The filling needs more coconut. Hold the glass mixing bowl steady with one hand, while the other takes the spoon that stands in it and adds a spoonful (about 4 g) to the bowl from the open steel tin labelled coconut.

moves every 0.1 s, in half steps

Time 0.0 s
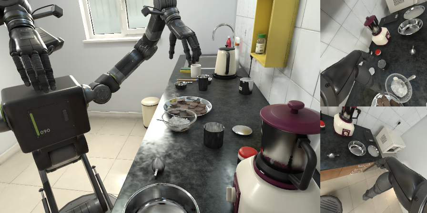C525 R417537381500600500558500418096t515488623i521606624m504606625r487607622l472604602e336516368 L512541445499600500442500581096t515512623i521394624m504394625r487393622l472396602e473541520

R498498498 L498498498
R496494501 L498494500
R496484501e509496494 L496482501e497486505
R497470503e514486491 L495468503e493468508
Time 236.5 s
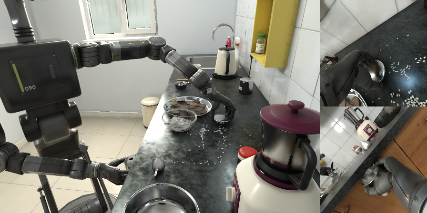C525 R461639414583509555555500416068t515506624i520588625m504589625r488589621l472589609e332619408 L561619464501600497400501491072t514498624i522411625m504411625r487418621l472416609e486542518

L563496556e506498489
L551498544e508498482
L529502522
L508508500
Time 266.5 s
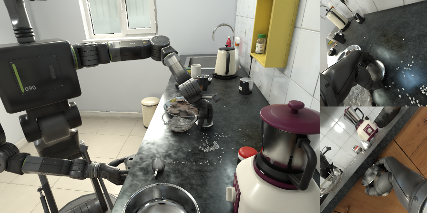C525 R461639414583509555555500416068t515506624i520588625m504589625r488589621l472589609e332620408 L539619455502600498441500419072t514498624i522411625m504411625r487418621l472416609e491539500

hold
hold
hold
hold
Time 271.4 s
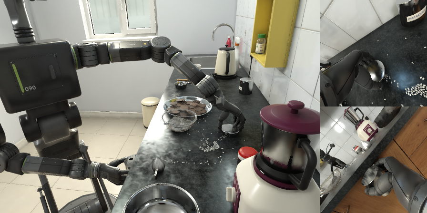C525 R461639414583509555555500416068t515506624i520588625m504589625r488589621l472589609e332620408 L563619439499600499400499491072t514498624i522411625m504411625r487418621l472416609e492540495

L496502499
L493508495498500500500
L483506489
L471500482
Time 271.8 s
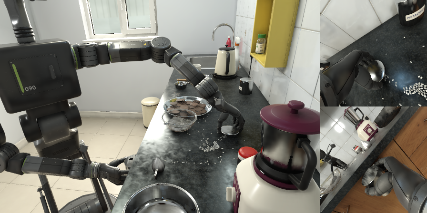C525 R461639414583509555555500416068t515506624i520588625m504589625r488589621l472589609e332620408 L562621438499600498400499491072t514498624i522411625m504411625r487418621l472416609e492541495

L454496469
L440496460
L433498455
L435498457
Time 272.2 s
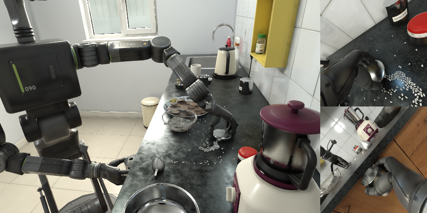C525 R461639414583509555555500416068t515506624i520588625m504589625r488589621l472589609e332620408 L551620431499600498400499491072t514498624i522411625m504411625r487418621l472416609e492540494

L435498457
L436496459e502494481
L448498466e502492479
L464496475
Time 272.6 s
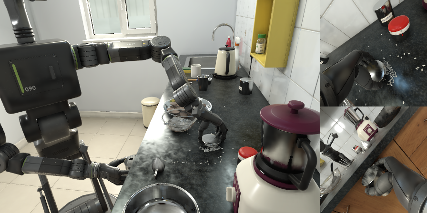C525 R461639414583509555555500416068t515506624i520588625m504589625r488589621l472589609e332620409 L540620423499600498400499491072t514498624i522411625m504411625r487418621l472416609e492539491

L485492487
L505486497
L536488504
L563492509
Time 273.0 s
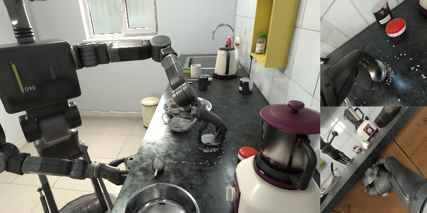C525 R461639414583509555555500416068t515506624i520588625m504589625r488589621l472589609e332620409 L540619421499600498400499491072t514498624i522411625m504411625r487418621l472416609e492538490

L586496510
L598498509502500500500
L605498510
L605496510
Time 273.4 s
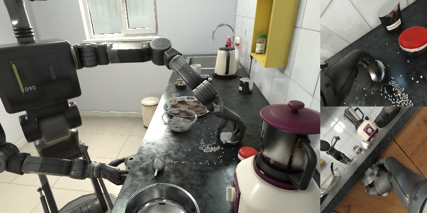C525 R461639414583509555555500416068t515506624i520588625m504589625r488589621l472589609e332620409 L560619423498600499400498491072t514498624i522411625m504411625r487418621l472416609e492541482

L592494510500500500500
L575496508
L540502504
L508508500
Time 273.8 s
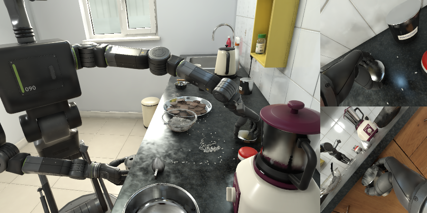C525 R461639413583509555555500416068t515506624i520588625m504589625r488589621l472589609e332620409 L576619425497600499400497491072t514498624i522411625m504411625r487418621l472416609e490548469

L483506496
L468502493
L450496486
L435496482
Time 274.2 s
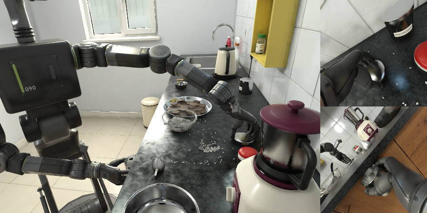C525 R461639414583509555555500416068t515506624i520588625m504589625r488589621l472589609e332620409 L570620423498600499400498491072t514498624i522411625m504411625r487418621l472416609e491546474

L424496480
L422498478
L423496478
L425496477e501480512
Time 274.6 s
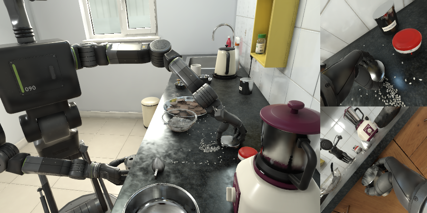C525 R461639413583509555555500416068t515506624i520588625m504589625r488589621l472589609e332620408 L557620419499600499400499491072t514498624i522411625m504411625r487418621l472416609e492541480

L441498482
L456496487
L480492494
L502484498
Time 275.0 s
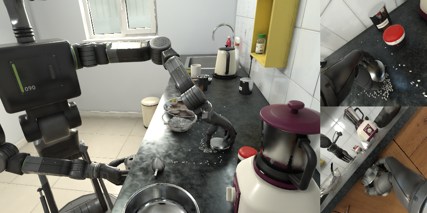C525 R461639413583509555555500416068t515506624i520588625m504589625r488589621l472589609e332619408 L546620416498600499400498491072t514498624i522411625m504411625r487418621l472416609e492539481

L522486499500500500500
L537492500502502498500
L549498499501500496500
L557498500501500496500
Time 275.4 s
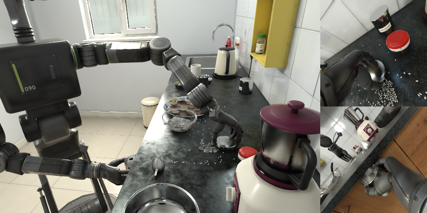C525 R461639414583509555555500416068t515506624i520588625m504589625r488589621l472589609e332619408 L554619416499600499400499491072t514498624i522411625m504411625r487418621l472416609e492540478

L555496500
L549496501
L527496500499500496500
hold
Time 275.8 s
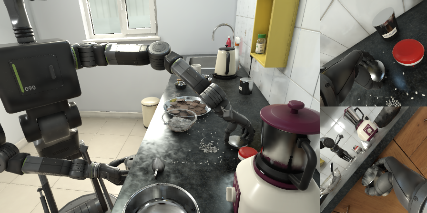C525 R461639413583509555555500416068t515506624i520588625m504589625r488589621l472589609e332619409 L564619416501600500400501491072t514498624i522411625m504411625r487418621l472416609e491543472

hold
hold
hold
hold
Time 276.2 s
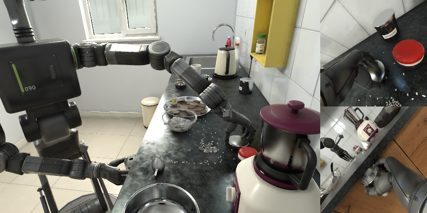C525 R461639414583509555555500416068t515506624i520588625m504589625r488589621l472589609e332619408 L564619416502600499400502491072t514498624i522411625m504411625r487418621l472416609e491543472

hold
hold
hold
L498496500
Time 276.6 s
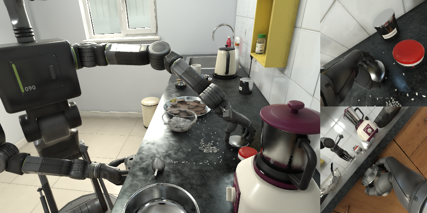C525 R461639413583509555555500416068t515506624i520588625m504589625r488589621l472589609e332619408 L564619416502600499400502491072t514498624i522411625m504411625r487418621l472416609e491543472

hold
hold
hold
hold
